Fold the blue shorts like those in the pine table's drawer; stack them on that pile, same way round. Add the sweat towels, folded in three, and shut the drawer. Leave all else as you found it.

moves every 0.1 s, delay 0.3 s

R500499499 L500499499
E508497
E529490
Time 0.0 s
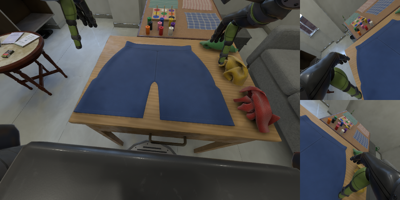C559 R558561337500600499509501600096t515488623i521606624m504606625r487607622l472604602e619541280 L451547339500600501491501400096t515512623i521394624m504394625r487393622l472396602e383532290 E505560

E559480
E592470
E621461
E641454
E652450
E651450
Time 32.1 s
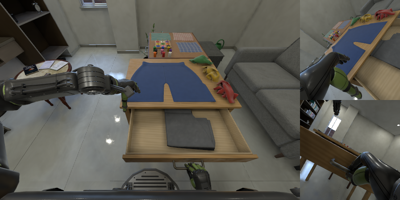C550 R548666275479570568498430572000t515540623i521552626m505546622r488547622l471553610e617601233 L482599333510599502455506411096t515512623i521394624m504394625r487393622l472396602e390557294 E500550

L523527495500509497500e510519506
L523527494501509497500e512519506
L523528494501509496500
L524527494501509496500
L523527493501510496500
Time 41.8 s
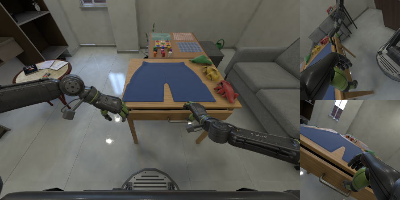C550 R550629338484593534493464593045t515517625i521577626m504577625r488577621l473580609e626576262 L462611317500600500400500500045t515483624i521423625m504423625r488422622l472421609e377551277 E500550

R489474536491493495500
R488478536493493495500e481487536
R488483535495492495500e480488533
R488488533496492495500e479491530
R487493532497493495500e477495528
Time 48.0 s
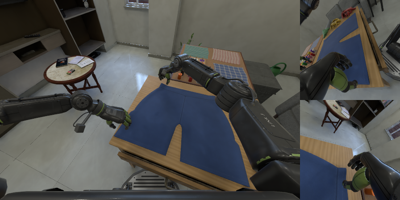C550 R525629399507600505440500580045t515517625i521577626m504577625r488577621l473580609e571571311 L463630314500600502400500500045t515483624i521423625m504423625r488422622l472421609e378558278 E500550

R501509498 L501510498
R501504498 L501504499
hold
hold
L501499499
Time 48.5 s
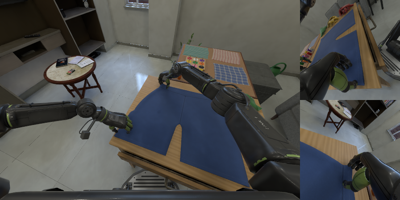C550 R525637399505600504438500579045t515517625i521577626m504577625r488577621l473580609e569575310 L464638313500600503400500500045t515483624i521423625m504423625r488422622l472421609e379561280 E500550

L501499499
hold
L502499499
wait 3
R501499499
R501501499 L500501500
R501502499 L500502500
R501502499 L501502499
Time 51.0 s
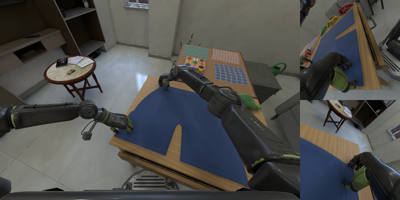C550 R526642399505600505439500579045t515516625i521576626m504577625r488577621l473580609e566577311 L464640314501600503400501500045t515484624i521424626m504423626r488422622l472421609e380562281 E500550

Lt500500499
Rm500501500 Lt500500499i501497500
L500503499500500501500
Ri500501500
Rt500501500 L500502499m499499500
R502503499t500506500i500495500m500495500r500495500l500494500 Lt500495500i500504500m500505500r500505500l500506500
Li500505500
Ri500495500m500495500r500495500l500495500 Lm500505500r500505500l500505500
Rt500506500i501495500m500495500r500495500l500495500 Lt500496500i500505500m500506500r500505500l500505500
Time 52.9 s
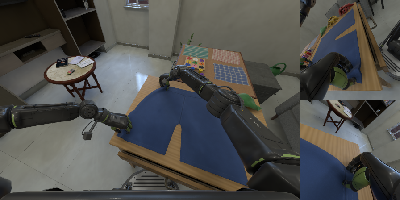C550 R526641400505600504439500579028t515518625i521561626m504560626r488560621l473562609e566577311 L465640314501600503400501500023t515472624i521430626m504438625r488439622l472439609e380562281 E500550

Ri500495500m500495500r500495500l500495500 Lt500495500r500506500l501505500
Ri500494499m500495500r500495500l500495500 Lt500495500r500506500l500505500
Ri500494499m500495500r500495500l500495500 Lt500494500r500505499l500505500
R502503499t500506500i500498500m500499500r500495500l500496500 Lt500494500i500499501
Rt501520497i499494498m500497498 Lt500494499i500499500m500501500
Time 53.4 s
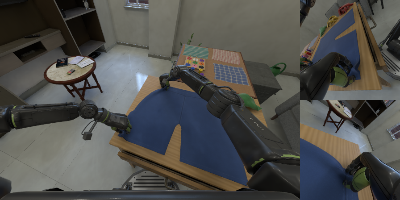C550 R525642399505600505439499579019t515518624i521552626m504552625r488552622l473554609e566577311 L465640314501600504400501500017t515466625i521429625m504439625r488449622l473447609e380562281 E500550

R502503498t503534491i498487494m501493496 Lt500493500
Rt504541485i498481491m501490495 L500503499t500493500
Rt503535485i497482490m501490495
Rt503535485 Lt501492497i500502500m500503499r500489501l499494500
Rt504536484 L500502499t503477491i500511498m501508498r500488500l500488500
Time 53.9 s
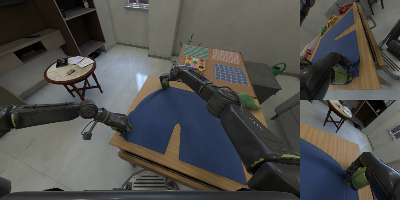C550 R526642399505600504439500579003t516529624i522546624m504547624r488547622l473549609e566578311 L464640314501600504400501500011t515459625i521429625m504438625r488453621l472451609e380562281 E500550

Rm501490495 Lt505466483i500518496m501512496
R501503500 Lt504468482i499519495m501512496
Li499517495
R501503499
L499503499
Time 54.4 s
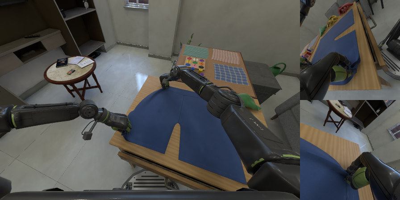C550 R526642400505600504439500579002t516530624i521547624m505547625r488547622l473549609e565578311 L465640314501600504400501500000t516449623i521432625m504439626r488441621l472439609e380562281 E500550

R501502499
Lm500512495
L499502499
R501503499
hold
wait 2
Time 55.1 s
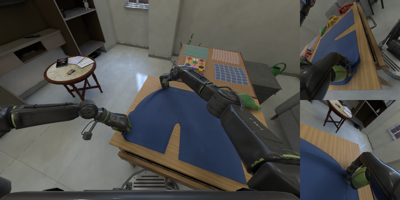C550 R526642400505600504439500579001t516530624i521547624m506547625r488547622l473549609e565578311 L464640314501600504400501500000t515449623i521433625m503440626r488441621l472439609e380562281 E500550

L499503499
hold
L499502499
hold
R501502499
hold
hold
R501503499
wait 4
R501500499 L501498499
R502496498 L502493499
R503491498 L504486498500500501500
R505487498 L506480497
R505485497 L508478496
R505486497 L508479496
R505488498 L509480496
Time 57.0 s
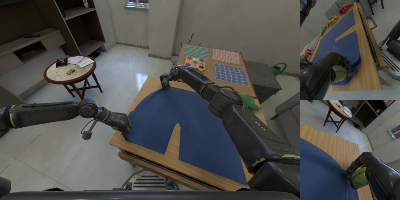C550 R526640399505600504439500579001t516531624i521547625m506547625r488547622l473549609e569576310 L466636313500600503400500500000t515449623i521433625m503439626r488441621l472439609e380560280 E500550

R505489498 L510480496
R505489497 L510481496
R504489497 L511481496
R505491497 L512481495
R505491497 L512481495e505489508
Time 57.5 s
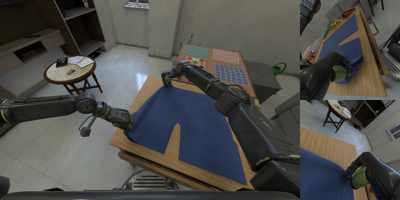C550 R529634398505600504439500579001t516531624i521547625m506547625r488547622l473549609e574574310 L470625312500600504400500500000t515449623i521433625m503439626r488441621l472439609e380557282 E500550

R505491497 L512481495
R505491497 L513482494
R505491498 L514482494
R505492497 L514483494
R505492497 L513484495
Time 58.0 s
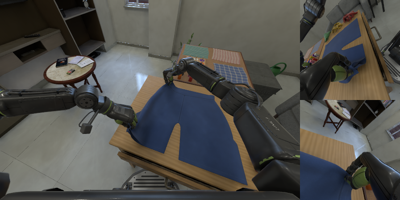C550 R531629397505600504439500579001t516531624i521547625m506547625r488547622l473549609e577573309 L476615309500600504400500500000t515449623i521433625m503439626r488441621l472439609e383551285 E500550

R506492497 L514484495
R506492497 L514484494
R506493497 L515485494
R506493497 L515486494
R506492497501499501500 L515485494
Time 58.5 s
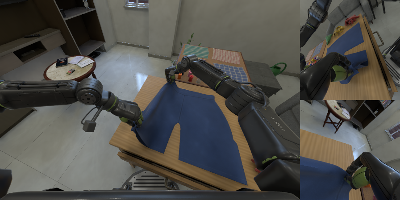C550 R534625396505600504439500579001t516531624i521547625m506547625r488547622l473549609e581571308 L484606307500600504400500500000t515449623i521433625m503439626r488441621l472439609e387547290 E500550

R506492496501499502500 L516485494
R507493496501500502500 L516487493
R507494496501500502500 L517487493
R507494497501500502500 L517487493e517488511
R506494497500500502500 L515489494
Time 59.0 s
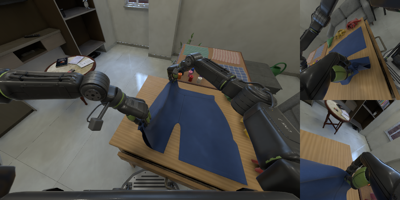C550 R537622395503600505438498578001t516531624i521547625m506547625r488547622l473549609e585571307 L491599304500600503400500500000t515449623i521433625m503439626r488441621l472439609e393543296 E500550

R505494497500500502500 L513490494
R504496497 L510493495
R502497498501500501500 L507495496
L503497498
R500498499 L501498499
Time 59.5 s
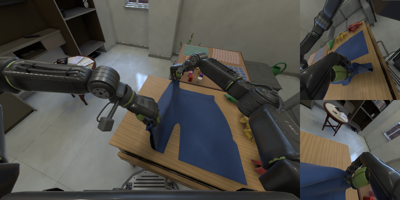C550 R540620394500600506438495578001t516531624i521547625m506547625r488547622l473549609e589571305 L500594301499600503400499500000t515449623i521433625m503439626r488441621l472439609e400538300 E500550

hold
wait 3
L499499498
L498499498
hold
hold
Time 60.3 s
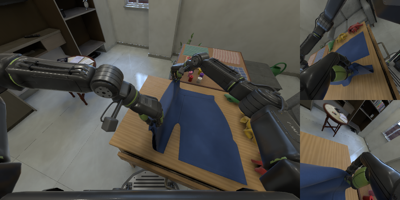C550 R540619394499600507438494578001t516531624i521547625m506547625r488547622l473549609e589571305 L500593300500600503400500500000t515449623i521433625m503439626r488441621l472439609e401538301 E500550

hold
L500499499
B498496500
B495486500
B490472500
L505498497500500501500 B485459500
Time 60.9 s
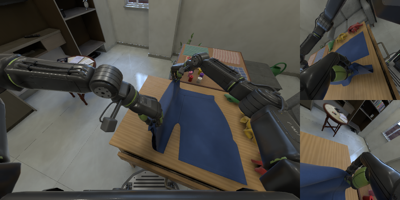C550 R540619394499600507438494578001t516531624i521547625m506547625r488547622l473549609e590571304 L500593300500600503400500500000t515449623i521433625m503439626r488441621l472439609e401538300 E500550

B481450499
B479445499
B479445499
L497500500 B480449500
B484457500
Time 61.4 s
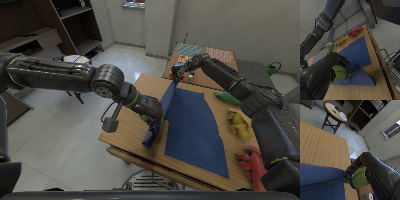C550 R541619394499600507438494579001t516531624i521547625m506547625r488547622l473549609e590571304 L501593300499600503400499500000t515449623i521433625m503439626r488441621l472439609e401538301 E500550

B488469500
B493482500
hold
hold
hold
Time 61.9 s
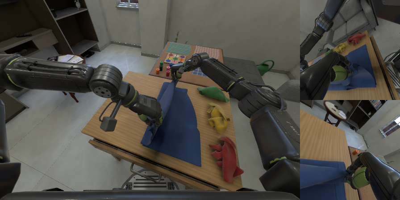C550 R539620394499600507438494578001t516531624i521547625m506547625r488547622l473549609e587571305 L499593301499600503400499500000t515449623i521433625m503439626r488441621l472439609e398538301 E500550

hold
hold
hold
hold
hold
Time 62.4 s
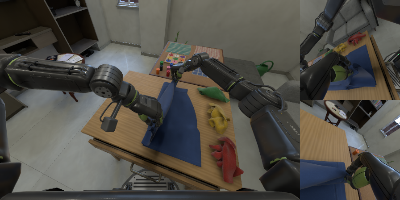C550 R540619394499600507438494578001t516531624i521547625m506547625r488547622l473549609e590571304 L500593300499600503400499500000t515449623i521433625m503439626r488441621l472439609e401538301 E500550

hold
hold
hold
hold
hold
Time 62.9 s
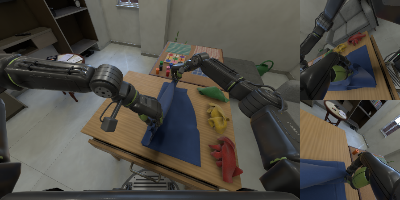C550 R540619394499600507438494578001t516531624i521547625m506547625r488547622l473549609e589571305 L500593300499600503400499500000t515449623i521433625m503439626r488441621l472439609e401538301 E500550

hold
R501499499500500501500 L504500498501500501500
R502500499501500502500 L509502496501500502500
R503501498502500503500 L515505495501500504500
R504502498502500504500 L519507494502500505500
R504502498501500505500 L520507493503500505500
R504502499501500505500 L519508493502500505500
R503503499502500504500 L518509494502500505500
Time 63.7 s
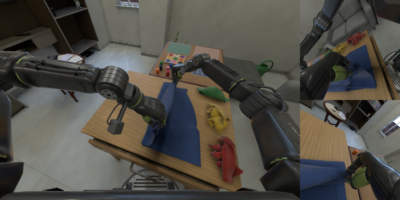C550 R541620394496600509438491578001t516531624i521547625m506547625r488547622l473549609e591573303 L505595299495600505400495500000t515449623i521433625m503439626r488441621l472439609e410536306 E500550

R503503498502501504500 L517509494502500505500
R503503498502500504500 L516509494503500505500
R503503498501500504500 L516511493503500505500e532495506
R502503498501500504500 L515512493502500505500
R502504498501500504500 L515512493502500505500
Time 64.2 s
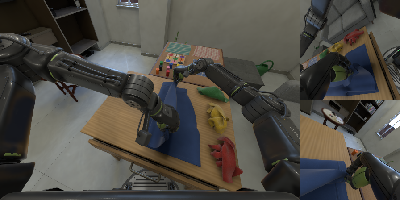C550 R543622393487599511440483578001t516531624i521547625m506547625r488547622l473549609e594576300 L515600296485599508401485500000t515449623i521433625m503439626r488441621l472439609e427534311 E500550

R502504498502500504500 L514514493502500505500
R503503498502500503500 L513515494502500505500
R502504497501500503500 L513515494502500504500
R502504498501500504500 L513515494502500504500
R502505498502500504500 L512515494502500505500e526513501
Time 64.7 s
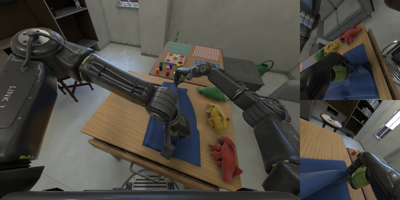C550 R544625393480597514441477578001t516531624i521547625m506548625r488547622l473549609e595580298 L523607293475596512403475499000t515449623i521433625m503439626r488441621l472439609e443534313 E500550

R502505498502500503500 L512516494502500505500e523522502
R502505498501500504500 L512517495502501505500e522526501
R502505498501500504500 L512516495502501504500e522527499
R502505498502500504500 L511516494502500504500e520528498
R502505498502500504500e499506498 L510516494502500505500e519528497
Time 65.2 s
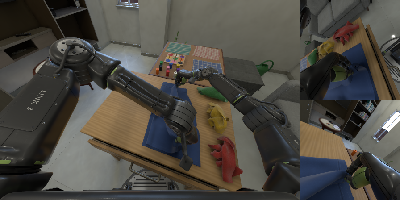C550 R545628392474595516443471577001t516531624i521547625m506548626r488547622l473549609e595584296 L529616291467593515406466498000t515449623i521433625m503439626r488441621l472439609e457543314 E500550

R502507498502500504500e497507496 L510518495502500505500e519529495
R502506498502500504500 L510517496502500504500e517528494
R502507498501500504500 L508517496502500504500e516526493
R501505499501500504500 L507514496502501504500e513525493
R500504498501500503500 L505510496502501503500e509521494
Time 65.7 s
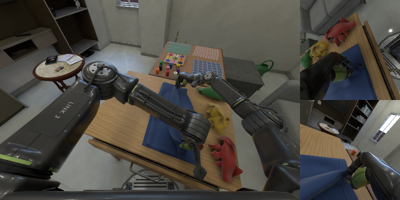C550 R547632392466592519446464576001t516531624i521547625m506548626r488547622l473549609e595588293 L535626289458589518409458497000t515449623i521433625m503439626r488441621l472439609e467558312 E500550

R500503498501500502500 L503507497e507514495
Le502506498
L499501499500500500500
hold
hold
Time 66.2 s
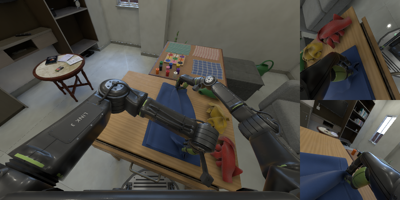C550 R547635392461590521448460575001t516531623i521548625m506548626r488547622l473549609e594591292 L539632288453586520412453496000t515449623i521433625m503439626r488441621l472439609e471567310 E500550

hold
hold
R498498499
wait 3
Rt503530487i498484492m499493495r500503500l499502501 Lt504475486i500514496m502509496r500498501l500498500
Rt501513496i500505501m499508500r499511501l497514502 Lt501498497i500504498m501498498r500491501l499491501
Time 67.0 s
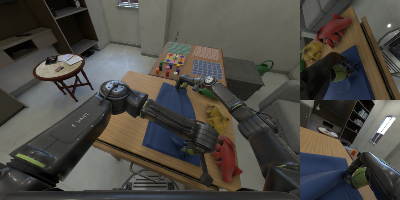C550 R547635392461590520448460575001t516531623i521548625m506548626r488547622l473549609e594591292 L539632288453586520412453496000t515449623i521433625m503439626r488441621l472439609e471567309 E500550

Rt500491501i500524502m499523501r498529502l499526501 Lt499527502i500492500m501487499r500484501l499484501
Rt499482501i500527501m500525500r499528500l501527499 Lt499533502i500488501m500483500r500487500l499484500
Rt499477501i499522499m500518499r501519499 Lt500533501i500487501m500485501r500490499l501489499
Rt499488500i500513498m500512499r502508498l501508498 Lt500517499i500494500r500493499
Ri500505499m500506500 Lm500498500
Rm500503500 Lt500501500r500498500
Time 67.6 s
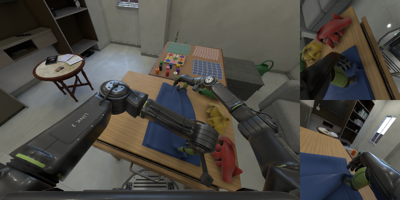C550 R547635392461590520448460575041t515518624i521574626m504574626r486577622l472579610e594591293 L539632288453586520412453496042t515479625i521422625m504423625r487425622l472420610e471567309 E500550

Rt500501500
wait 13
R500499498 L500499498
R503499497500500499500 L502499498500500499500e501508498
R507499496499500498500 L505499497499500498500e500513497
R510500495499500497500 L507499496499500496500e499514497
R511499495499500496500 L509499495499500495500e499513497
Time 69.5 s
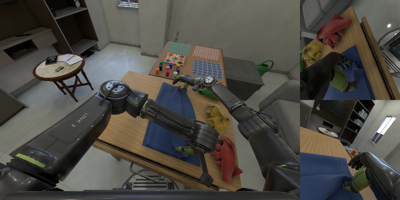C550 R547635392461590520448460575050t515514624i521579625m504579625r488580621l472581609e594591292 L539632287454586520412453496050t515485624i521420625m504421625r487420622l472419609e471568309 E500550

R512499494498500495500 L510499495498500495500e498513497
R513496494498500495500 L511496495498500494500e498515496
R513495493498500494500 L511495495498500493500e499510497
R511494493498500493500 L509493495498500492500e498502500
R508493494498500493500 L506491496497500492500e495499502
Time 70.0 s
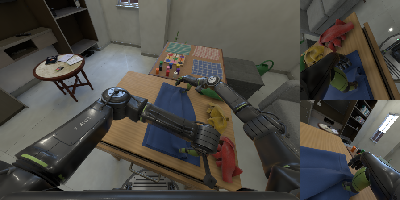C550 R554635389468593518445467577050t515514624i521579625m504579625r488580621l472581609e599588291 L545632285462591517408461497050t515485624i521420625m504421625r487420622l472419609e471575307 E500550

R505492495498500494500 L503491498497500493500
R503491496498500494500 L500491500498500494500
R502490496498500495500 L499489501498500494500
R501487495498500495500 L499488501498500494500
R501486495498500494500 L500487501498500495500
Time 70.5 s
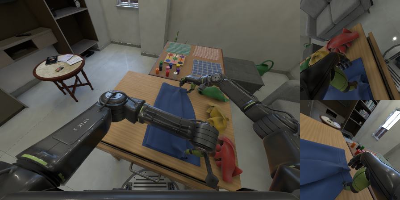C550 R559633387478597514442475578050t515514624i521579625m504579625r488580621l472581609e603583290 L548629284473595513404473499050t515485624i521420625m504421625r487420622l472419609e467576308 E500550

R500483495498500494500 L499487502498500495500
R499483495498500495500 L499487503499500495500
R498484495499500496500 L500487503499500496500
R498487496499500497500 L500488502499500497500
R498489497499500498500 L500491501499500498500
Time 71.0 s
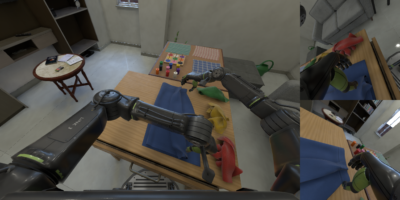C550 R561625384489599510440485578050t515514624i521579625m504579625r488580621l472581609e606577290 L549622285484598510401484499050t515485624i521420625m504421625r487420622l472419609e462576310 E500550

R499493498 L499495500
R499496498
hold
hold
hold
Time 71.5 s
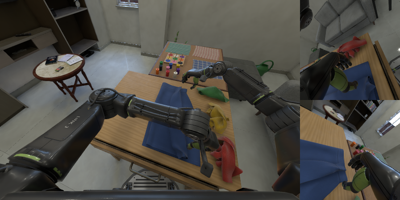C550 R561621383492599509439488579050t515514624i521579625m504579625r488580621l472581609e607575290 L549618286486599508401486500050t515485624i521420625m504421625r487420622l472419609e461575310 E500550

R498499499500500499500 L494497504499499498500
L488495510499498497500
L481493517498497496500
R499498499 L477492521497496495500
L475493523497496495500
L475494524498495495500
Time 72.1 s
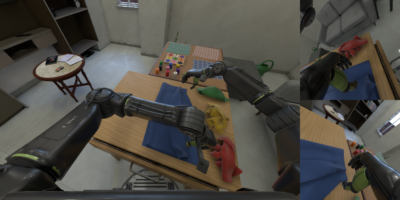C550 R560621383493599509439488579050t515514624i521579625m504579625r488580621l472581609e606575291 L546617289489599507401489498050t515485624i521420625m504421625r487420622l472419609e453576311 E500550

L476494525498494496500
L477495524498494496500
L477496525499494497500
L477497525499493498500
L478498525499492499500
